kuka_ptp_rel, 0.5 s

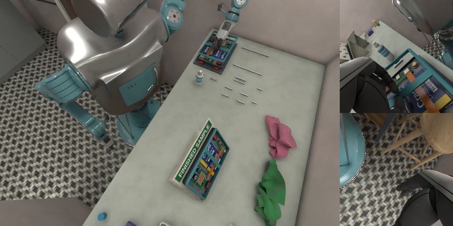R joints -44 15 0 130 -1 -73 2, 92 -304 583, -58 -24 -78, 79 5 -61, 96, tips 15 -12 123, 21 106 124, 4 106 125. L joints 65 129 -78 115 149 -68 -106, 236 468 899, 3 -6 -100, -31 95 -7, 3, tips 18 -33 107, 19 -57 108, 7 -45 63. Torso joints 198. Base. Camera 590 -195 1544, -33 29 -90, 68 74 -2

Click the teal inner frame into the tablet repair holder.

R: PTP_REL {A1 -0.05, A2 0.00, A3 0.01, A4 0.01, A5 0.00, A6 0.06, A7 0.01}
L: PTP_REL {A1 -2.70, A2 -1.32, A3 1.50, A4 0.95, A5 -2.29, A6 1.90, A7 3.93}
L: GRIP(0.3)
